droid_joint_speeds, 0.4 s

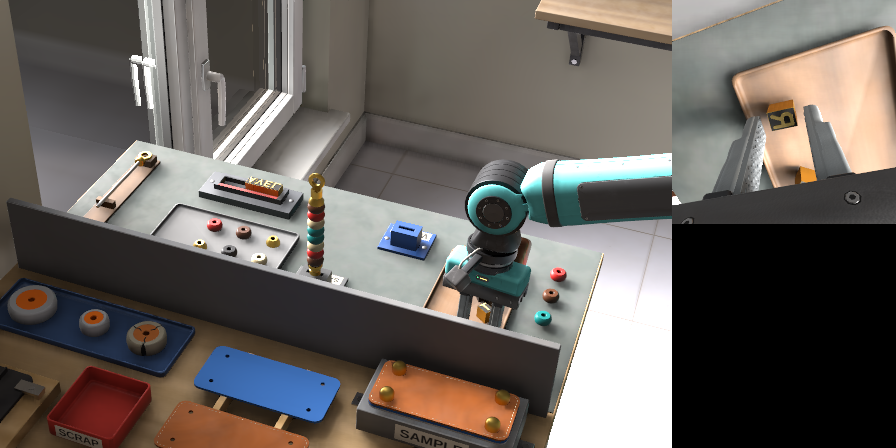R joints -9 -15 123 7 70 95, 481 98 31, 0 12 -99, 100 3 0, 32. Base. Camera 137 1263 1127, 35 -71 -60, -89 -46 3

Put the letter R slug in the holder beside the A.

[0.00, 0.00, 0.00, 0.00, 0.00, 0.00, 0.89, 0.000, 0.000, 0.000]
